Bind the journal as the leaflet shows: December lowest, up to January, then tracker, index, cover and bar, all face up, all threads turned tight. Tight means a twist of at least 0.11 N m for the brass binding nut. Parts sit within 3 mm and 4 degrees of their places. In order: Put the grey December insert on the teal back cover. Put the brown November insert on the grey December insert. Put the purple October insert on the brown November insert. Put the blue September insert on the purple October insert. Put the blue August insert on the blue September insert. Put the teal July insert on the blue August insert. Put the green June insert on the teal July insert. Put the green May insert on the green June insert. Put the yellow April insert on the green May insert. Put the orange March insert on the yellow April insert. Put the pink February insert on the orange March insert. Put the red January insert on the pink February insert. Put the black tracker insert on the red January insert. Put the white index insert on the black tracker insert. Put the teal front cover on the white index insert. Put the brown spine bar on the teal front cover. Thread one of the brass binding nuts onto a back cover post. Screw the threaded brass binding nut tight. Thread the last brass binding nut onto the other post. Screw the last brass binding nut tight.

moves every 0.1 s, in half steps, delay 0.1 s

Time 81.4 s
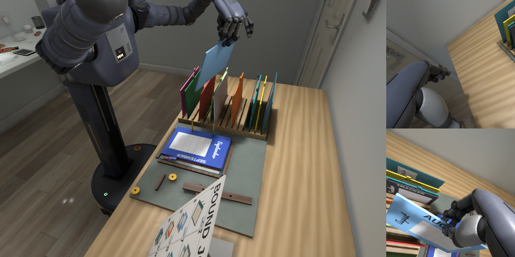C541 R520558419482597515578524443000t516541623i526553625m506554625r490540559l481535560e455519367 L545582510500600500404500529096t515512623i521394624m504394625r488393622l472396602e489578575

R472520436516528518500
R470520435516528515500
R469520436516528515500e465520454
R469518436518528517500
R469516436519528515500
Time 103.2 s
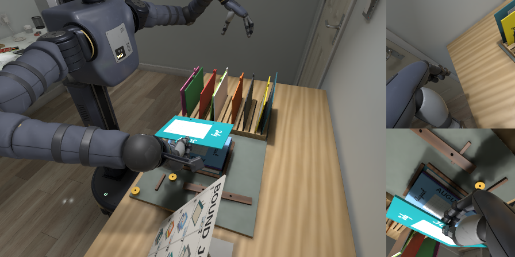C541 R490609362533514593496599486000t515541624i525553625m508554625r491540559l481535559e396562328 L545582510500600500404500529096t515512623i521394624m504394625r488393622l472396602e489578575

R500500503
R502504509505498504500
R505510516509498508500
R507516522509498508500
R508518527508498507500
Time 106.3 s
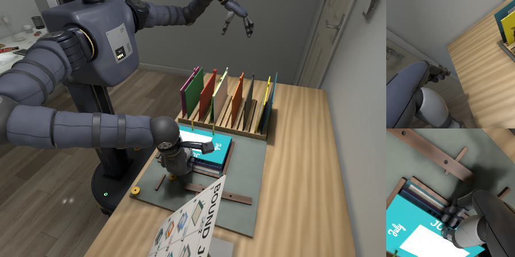C541 R492630367528553580482585451007t516537625i526558625m508559626r491540559l481535559e406561328 L545582510500600500404500529096t515512623i521394624m504394625r488393622l472396602e489579575

R490494477t500499500i499500501m499500500r500500503l500501500
R493478480r500500504l499503500
R496464485m499499500r499500504l499503500
R497460492i499500500r499501503l499502499
R498466497r500500502l499501500
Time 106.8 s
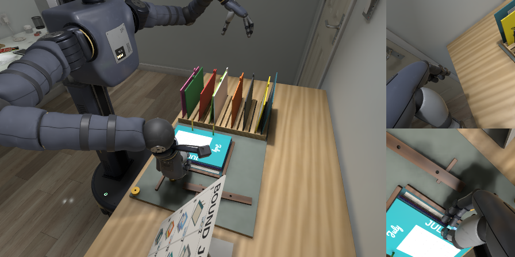C541 R490626361528553580482585450007t515536625i525557626m507559626r490540563l480538560e402560328 L545582510500600500404500529096t515512623i521394624m504394625r488393622l472396602e489579575

R499480498r500500502
hold
Rr500500502
hold
R501500502
R502494506497496500500
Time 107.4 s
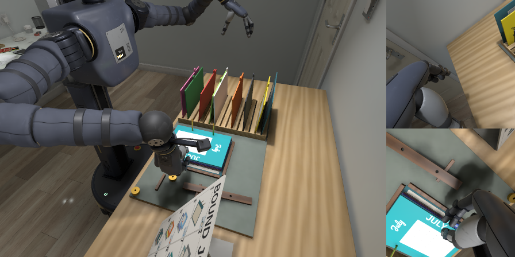C541 R489621361528553580482585450007t515536625i524557625m507558626r490541566l478539560e401559328 L545582510500600500404500529096t515512623i521394624m504394625r488393622l472396602e489579575

R505486514493492500500
R509474526487484500500e524482502
R512466539483478501500e532474503
R514460545480474500500
R515458546478470501500
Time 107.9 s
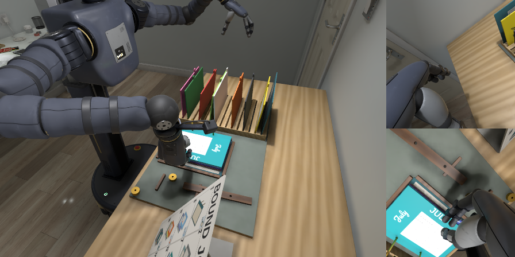C541 R491616366520560578488580441007t515536625i524557625m507558626r490541566l478539560e405556328 L545582510500600500404500529096t515512623i521394624m504394625r488393622l472396602e489578575

R517456545478470501500
R515456546478472501500
R515456546478472501500
R515456549478470501500
R513460550480470500500e555460526
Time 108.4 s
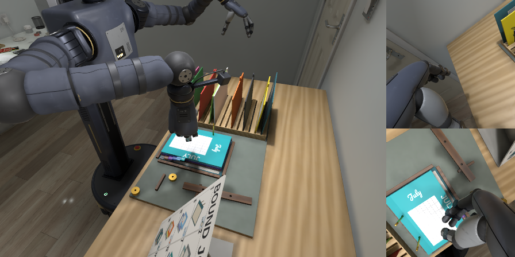C541 R494605378499575566505566425007t515536625i524557625m507558626r490541566l478539560e419549332 L545582510500600500404500529096t515512623i521394624m504394625r488393622l472396602e489578575

R512462552480472497500
R506466551481472495500
R504470552480470493500
R503476553481470492500
R501476554483470491500
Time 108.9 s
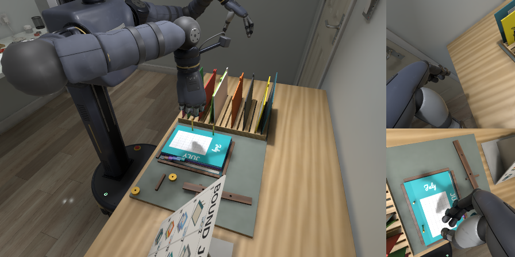C541 R496596391486586548528550418007t515536625i524557625m507558626r490541566l478539560e432539338 L545582510500600500404500529096t515512623i521394624m504394625r488393622l472396602e489578575

R500476556483470491500
R500476556483470491500e531466531
R501476554483470488500e528464534
R498478554484470489500
R498480557484470489500
